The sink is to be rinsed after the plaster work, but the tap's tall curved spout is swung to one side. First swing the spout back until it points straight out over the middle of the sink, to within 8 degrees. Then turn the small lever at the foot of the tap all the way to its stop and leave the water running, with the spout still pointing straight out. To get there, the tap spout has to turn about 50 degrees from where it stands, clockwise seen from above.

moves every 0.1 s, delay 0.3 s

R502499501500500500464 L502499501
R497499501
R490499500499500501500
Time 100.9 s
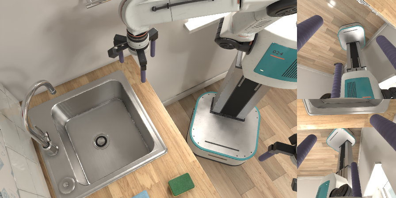C563 R491689378500600500404500528116e588611383 L600690289500600500404500528116e684616342

R477500498497500502500
R464500497495500503500e467499502
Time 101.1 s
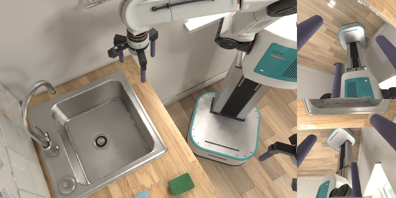C563 R491689378500600500404500528116e588611383 L600690289500600500404500528116e684616342

R455501497493500504500e460500504
R451501496492500504500e459501507
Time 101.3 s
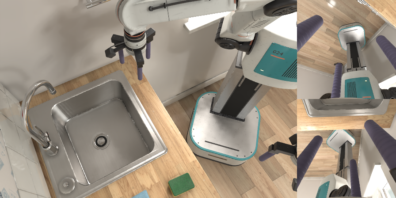C563 R488689377499600499404500528081e586611383 L600690289500600500404500528116e684616342

R450500495491500505500e458503509
R450498495490500506500e460504511
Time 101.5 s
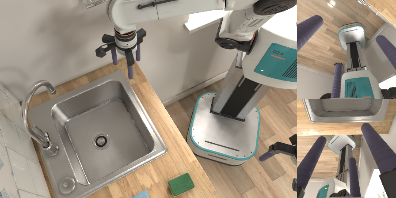C563 R478689376498600495404499528080e579610384 L600690289500600500404500528116e684616342

R451498495490499506500e461505513
R451498495490499507500e461507515 L502499501
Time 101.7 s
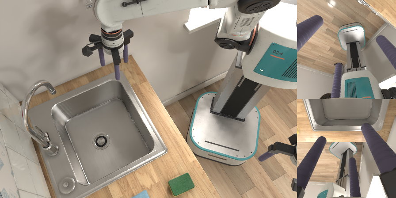C563 R467690375495599489404499528080e570610386 L600690289500600500404500528116e684616342

R450498495489500507500e461509516
R450498496489500506500e461512516
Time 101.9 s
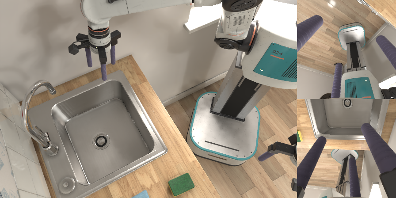C563 R458690374492598483404498529080e560611389 L600690289500600500404500528116e684616342

R450498496489500506500e460515516
R450499495490500506500
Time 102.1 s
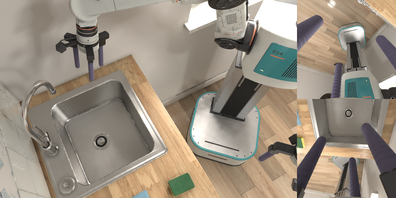C563 R447690373489596476404496528080e552612392 L600690289500600500404500528116e684616342

R451500495490500506500
R452502494490500506500
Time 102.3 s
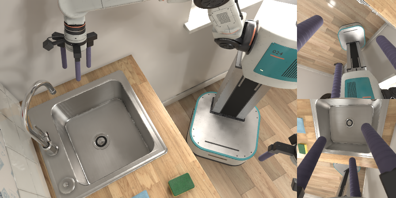C563 R435690372485594468404494528080e543615396 L600690289500600500404500528116e684616342

R454507491491500506500
R458514488493501505500e465533503
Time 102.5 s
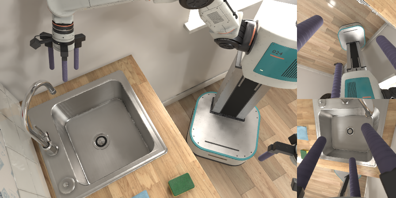C563 R421690370481590460404493529080e533619400 L600690289500600500404500528116e684616342

R469519486495501504500e472530497
R481521485e480524495
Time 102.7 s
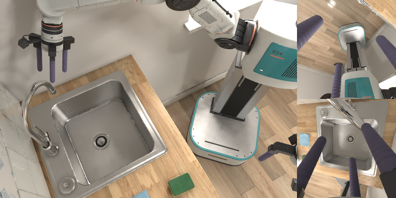C563 R410692369478586454405491529080e525624404 L600690289500600500404500528116e684616342

R490516488498500502500e487518494
R497509492
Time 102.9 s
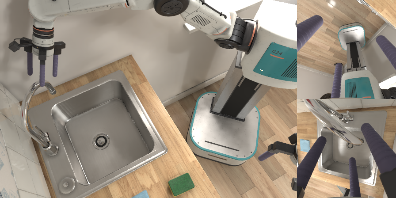C563 R401696366476584450405490530080e517631405 L600690290500600500404500528116e684616342

R500504497
hold
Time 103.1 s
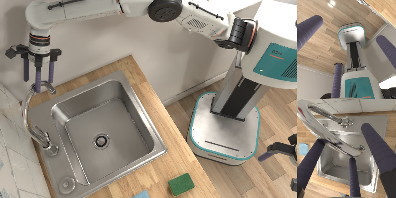C563 R398701363475583449405490530080e512636405 L600690289500600500404500528116e684616342

hold
hold
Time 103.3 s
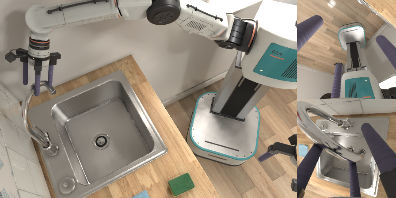C563 R397702361475582449405490530080e511638404 L600690289500600500404500528116e684616342

hold
hold
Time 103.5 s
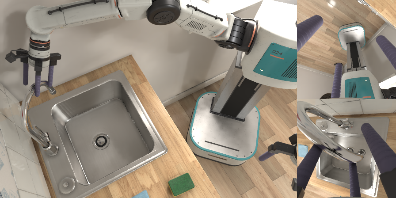C563 R397703361475582449405489530080e511639403 L600690290500600500404500528116e684616342

hold
R504496501
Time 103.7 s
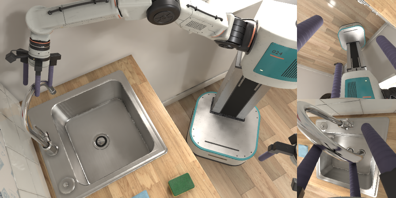C563 R397703361474582449405489530080e511639403 L600690289500600500404500528116e684616342

hold
hold
hold
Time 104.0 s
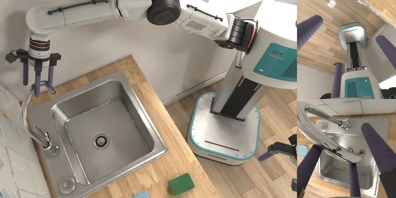C563 R397703361474582449405489530080e511639403 L600690289500600500404500528116e684616342

R502499500500500500460
R502499500500500500460
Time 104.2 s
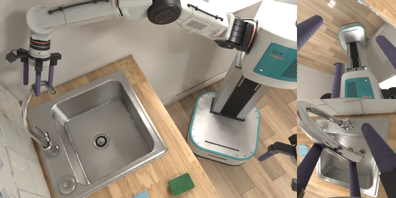C563 R397703361474582448405489530080e511638403 L600690289500600500404500528116e684616342

R502498501500500500460
R502498501500500500460
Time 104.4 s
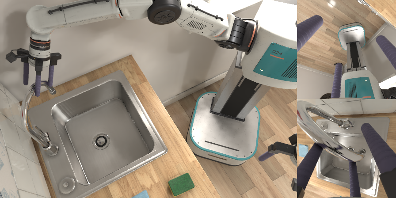C563 R397703361474582449405489530080e511638403 L600690289500600500404500528116e684616342

R502498501500500500460
R502498501500500500462
